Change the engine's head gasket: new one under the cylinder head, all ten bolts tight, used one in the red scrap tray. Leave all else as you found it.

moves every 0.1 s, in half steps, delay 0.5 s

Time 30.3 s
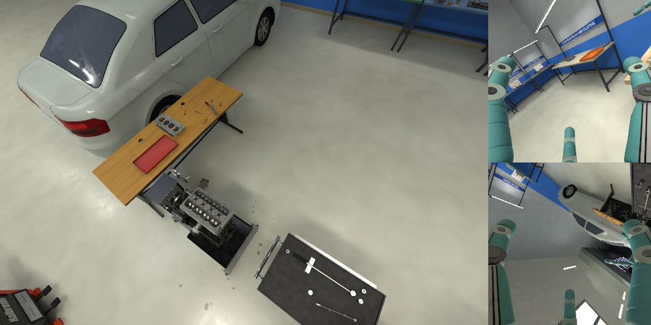C559 R754818132482517597402500482142t500418647i571541647m429541647e791810010 L679823181596491526526500403142t500582647i571459647m429459647e554817150

B554500501
B556500501
B557500501
B559500501
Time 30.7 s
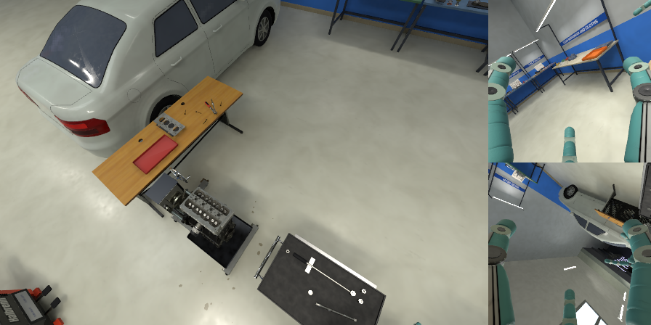C559 R764818146482517597402500482142t500418647i571541647m429541647e799810022 L688823195596491526526500404142t500582647i571459647m429459647e562817162

B560500501
B561500500
B562500501
B563500501
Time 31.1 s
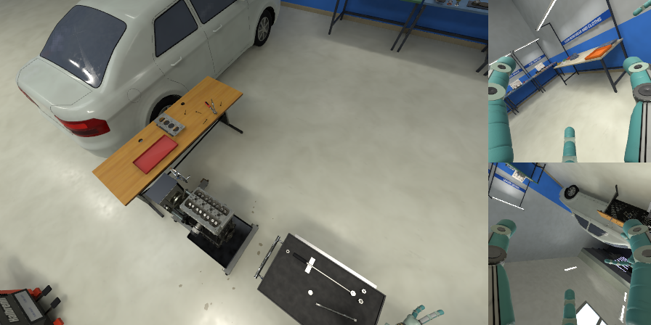C559 R776818164482517597402500482142t500418647i571541647m429541647e812810040 L700823213596491527527500404142t500582647i571459647m429459647e574817179

B563500501
B564500501
B565500501
B565500501
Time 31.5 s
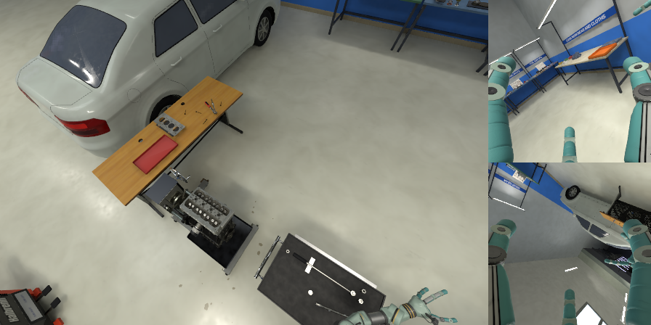C559 R789818184482518597402500482142t500418647i571541647m429541647e825810060 L713823233596491527527500404142t500582647i571459647m429459647e587817198

B565500501
B566500501
B566500501
B566500501
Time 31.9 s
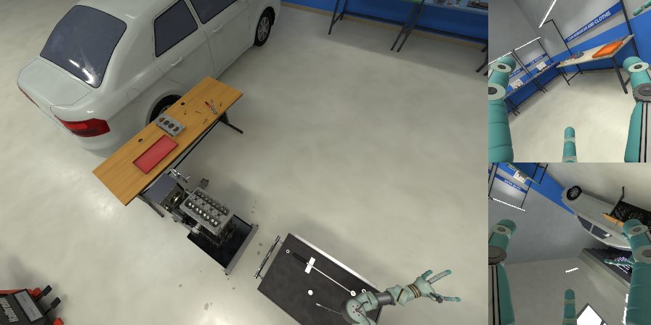C559 R803818205481517597402500481142t500418647i571541647m429541647e839810081 L727823254596491527527500404142t500582647i571459647m429459647e601817219

B565500501
B565500501
B565500501
B565500501
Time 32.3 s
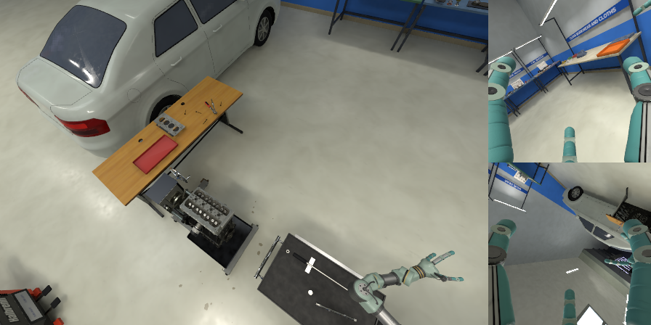C559 R819818230481517597402500481142t500418647i571541647m429541647e858810108 L743823278596491527527500404142t500582647i571459647m429459647e619817245

B564500501
B563500501
B562500501
B561500501
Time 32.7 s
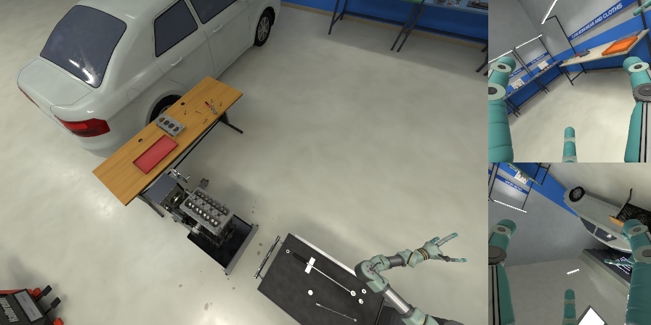C559 R832818249481517597402500481142t500418647i571541647m429541647e869810124 L756823297596491528528500404142t500582647i571459647m429459647e630817261

B560500501
B559500501
B558500501
B556500501
